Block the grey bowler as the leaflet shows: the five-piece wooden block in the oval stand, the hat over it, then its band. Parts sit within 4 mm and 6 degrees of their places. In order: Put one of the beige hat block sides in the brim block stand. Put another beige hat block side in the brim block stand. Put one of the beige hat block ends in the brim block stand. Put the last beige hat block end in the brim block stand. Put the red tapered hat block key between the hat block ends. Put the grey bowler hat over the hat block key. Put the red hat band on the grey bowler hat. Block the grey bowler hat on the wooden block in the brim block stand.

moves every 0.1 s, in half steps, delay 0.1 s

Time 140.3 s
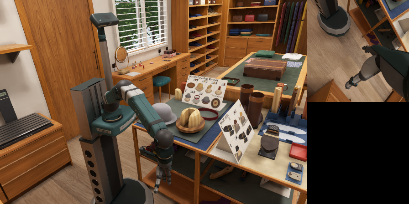C525 R498673404477580445531560574096t513494624i525636605m504643612e461589485

R483500459500480500500
R494500480
R500500494499498499500
R500500500
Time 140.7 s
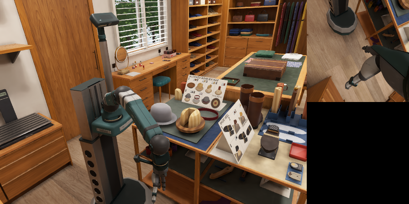C525 R495674396484580442521560577096t513494624i525636605m504643612e460595480

hold
hold
B496500501
B489500503
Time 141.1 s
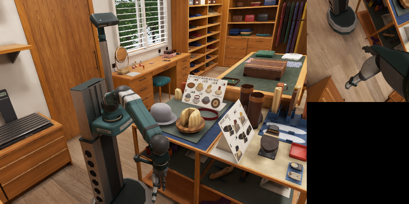C525 R495673396484580442521560577096t513494624i525636605m504643612e460594480

B481500505
B473500507
B465500508
B459500510
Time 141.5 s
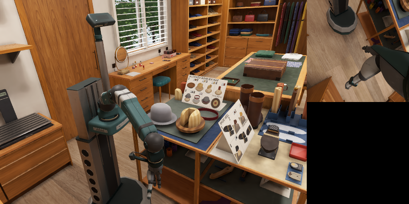C525 R489674401485580442520560577096t513494624i525636605m504643612e454594483

B453499512
B447499514
B441499513
B437499514
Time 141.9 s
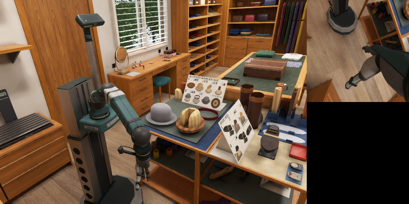C525 R475674413487580441517560578096t513494624i525636605m504643612e438594493

B433499516
B430499516
B429499516
B428499517
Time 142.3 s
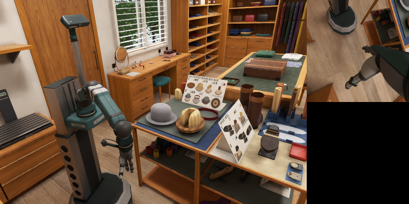C525 R455673427490580441514560579096t513494624i525636605m504643612e415594506

B427499517
B428499517
B430499517
B432499516
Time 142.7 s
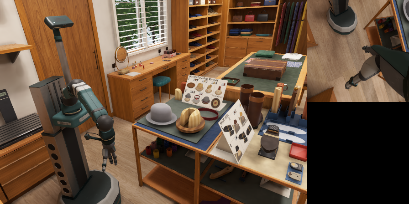C525 R433673442493580440510560579096t513494624i525636605m504643612e389594518

B436499515
B440499514
B445499513
B450499511
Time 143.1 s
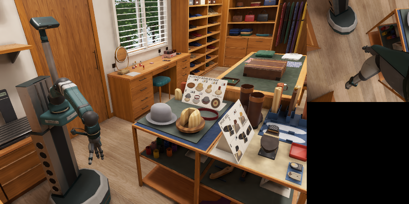C525 R413673454496580440506560580096t513494624i525636605m504643612e365594528

B457499509
B464500507
B472500506
B479500505
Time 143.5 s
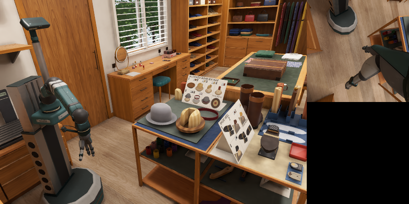C525 R399673461497580440504560580096t513494624i525636605m504643612e348594535

B487500504
hold
B499500505
B500500514
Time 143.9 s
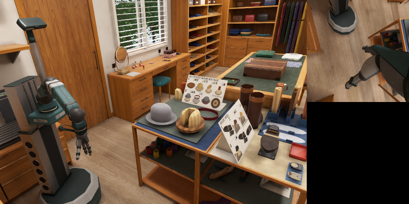C525 R396673463498580440503560580096t513494624i525636605m504643612e343594537

B500500525
R500498503 B500500534
R503500503 B500500542
B501500551
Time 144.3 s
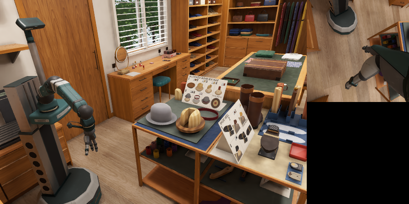C525 R406673473503580440497560580096t513494624i525636605m504643612e346594541

B501500559
R501500501 B500500565
B500500571
B500500575
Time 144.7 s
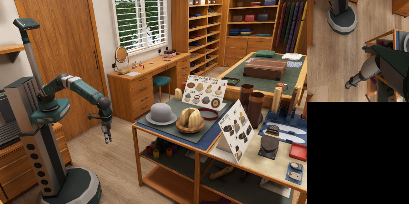C525 R427674498513580441483560578096t513494624i525636605m504643612e355594553

R500500503 B501500579
B501500581
B500500582
B500500583
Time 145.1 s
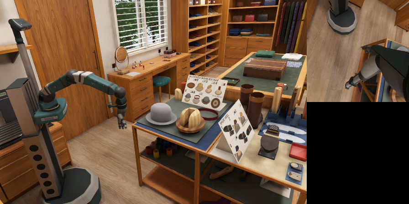C525 R446674536527580446465560572096t513494624i525636605m504643612e363594572

B500500581
B500500578
B500500574
B501500569
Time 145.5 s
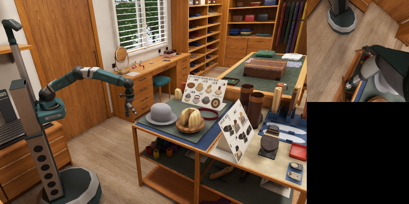C525 R455673577539580454449560561096t513494624i525636605m504643612e366594593

B501500564
R501500499 B500500556
B500500549
B500500540
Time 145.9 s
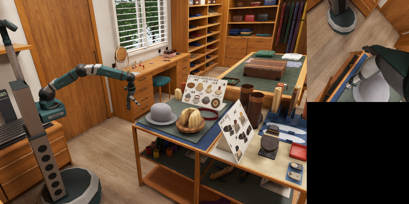C525 R456673609546580462439560551096t513494624i525636605m504643612e365594610

R501500499 B500500531
B500500521
R500500497 B500500511
R500500497
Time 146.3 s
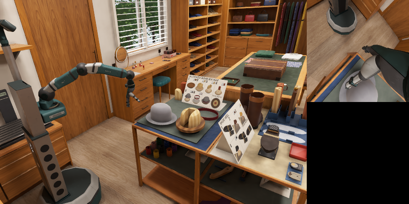C525 R454673624550580466435560546096t513494624i525636605m504643612e364594618

R500500497
hold
hold
hold
B502500500
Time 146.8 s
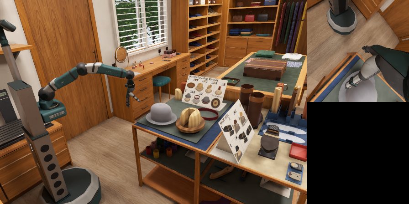C525 R454673624550580466435560546096t513494624i525636605m504643612e363594618

B506500501
B513500501
B520500501
B528500502
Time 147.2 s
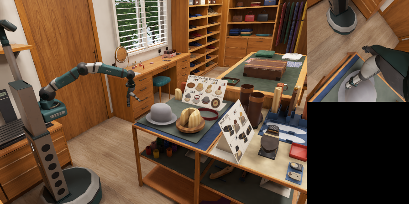C525 R456673626550580466435560546096t513494624i525636605m504643612e365594620

B534500502
B540500503
B546500503
B552500503
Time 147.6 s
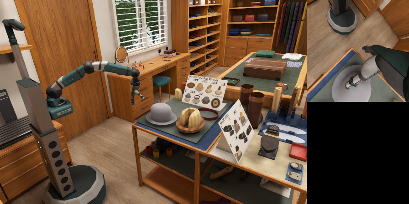C525 R465673637550580466434560545096t513494624i525636605m504643612e375594631

B557500503
B561500504
B565500504
B568500504
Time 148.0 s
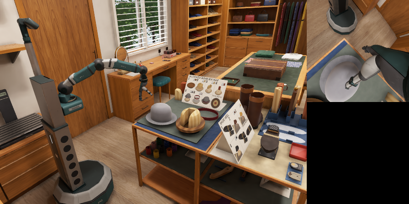C525 R482673656550580466434560545096t513494624i525636605m504643612e391594649

B570501505
B572501505
B574500503
B574500502
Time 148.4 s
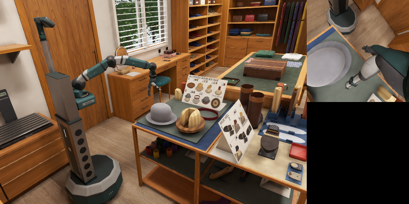C525 R501673680551580467433560543096t513494624i525636605m504643612e411594672

B573500504
B572500504
B571500504
B569501505
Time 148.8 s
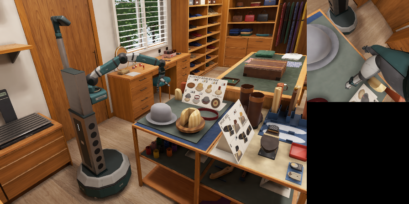C525 R522673705551580468433560543096t513494624i525636605m504643612e432594696

B565501504
B561500502
B557500501
B552500503
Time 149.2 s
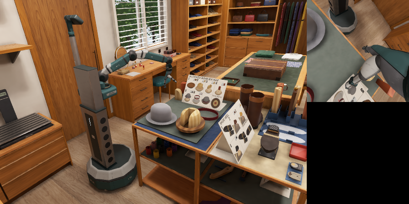C525 R541673728551580468432560542096t513494624i525636605m504643612e450594718

B547500503
B541500503
B535500502
B528500502
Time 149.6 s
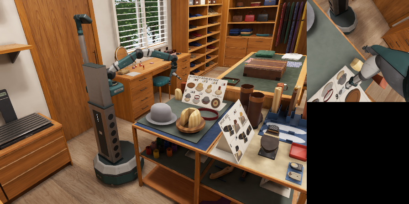C525 R554673745551580469432560542096t513494624i525636605m504643612e464594734

B522500501
B515500501
B507500500
hold
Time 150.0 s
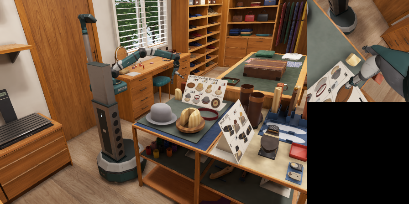C525 R560674754552580469432560541096t513494624i525636605m504643612e470594742

hold
hold
hold
hold
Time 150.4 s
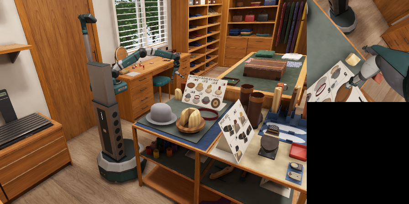C525 R560673754552580469432560541096t513494624i525636605m504643612e470594742

R500502500
R501512501
R502524504
R503534506
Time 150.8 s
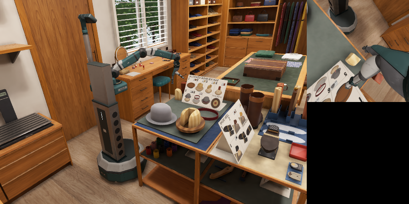C525 R561674754552580469432560541096t513494624i525636605m504643612e471595743

R504538507500498500500
R504536507
R503526506
R500512503
